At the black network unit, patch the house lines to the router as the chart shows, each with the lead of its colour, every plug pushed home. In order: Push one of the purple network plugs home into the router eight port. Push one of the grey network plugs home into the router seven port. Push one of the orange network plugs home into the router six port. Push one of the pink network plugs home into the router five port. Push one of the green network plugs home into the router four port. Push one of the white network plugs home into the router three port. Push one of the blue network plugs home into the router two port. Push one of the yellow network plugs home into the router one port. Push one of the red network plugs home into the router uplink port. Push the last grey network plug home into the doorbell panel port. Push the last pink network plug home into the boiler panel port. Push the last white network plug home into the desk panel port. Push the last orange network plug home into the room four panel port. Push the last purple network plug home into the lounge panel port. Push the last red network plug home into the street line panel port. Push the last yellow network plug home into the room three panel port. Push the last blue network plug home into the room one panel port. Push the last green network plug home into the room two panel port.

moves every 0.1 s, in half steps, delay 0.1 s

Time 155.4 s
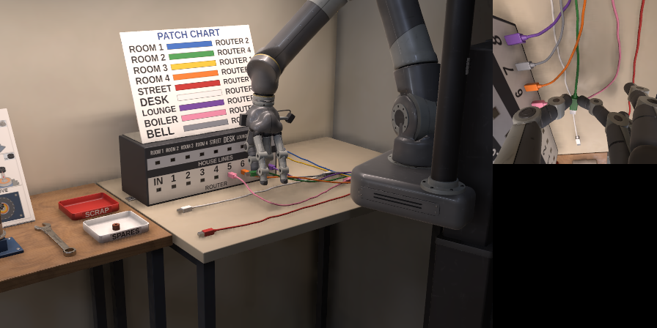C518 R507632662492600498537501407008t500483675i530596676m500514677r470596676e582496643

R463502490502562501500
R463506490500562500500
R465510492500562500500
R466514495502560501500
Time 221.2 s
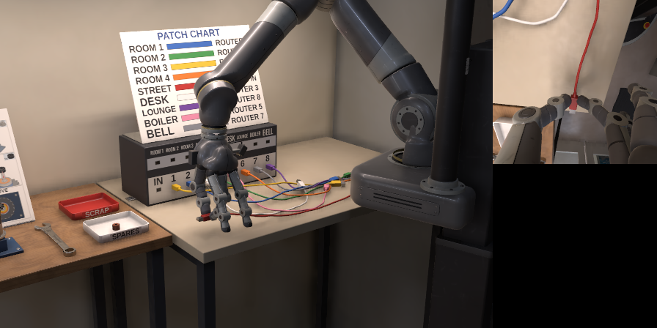C518 R478637598494600495562500421008t500482675i530602673m500514677r470597675e550510643

R456476555500564500500m500463479r500498501e503498497
R452486562502566501500i500496502e494504498
R451496564502566501500
R450504561502568501500
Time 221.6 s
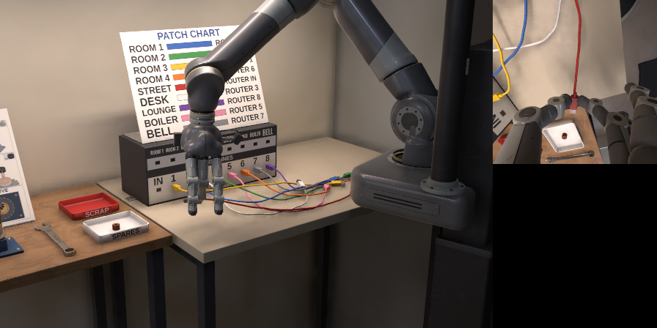C518 R469631610493600499519500402008t500482675i530596676m500514677r470595676e551509642

R452510560502568501500
R453514558501566503500
R455518557501566503500
R461522552502564501500
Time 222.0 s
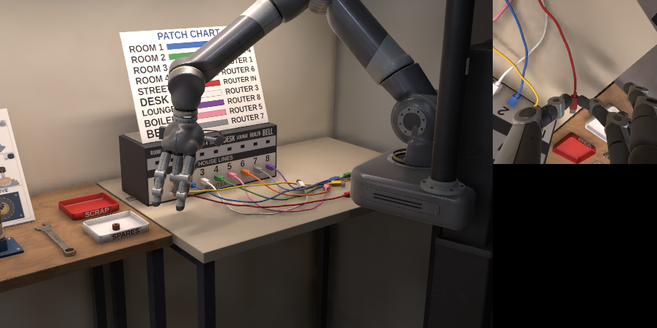C518 R458633624493600503467501406008t500482675i530595676m500514677r470595676e545513641

R466522545502558501500
R470518538502548501500
R476512532502528501500
R481508525499510502500
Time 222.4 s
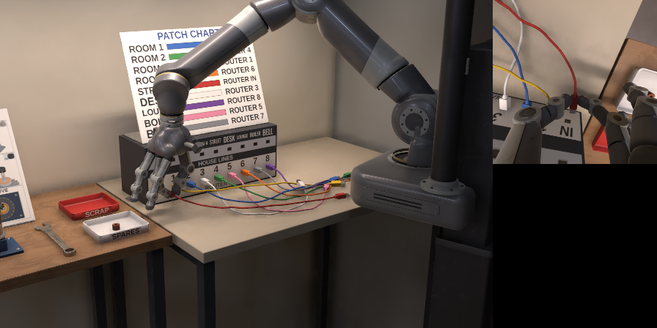C518 R451637633495600506432501426008t500482675i530595676m500514677r470595676e538519640

R488504517499502502500
R494500513
R496498505
hold
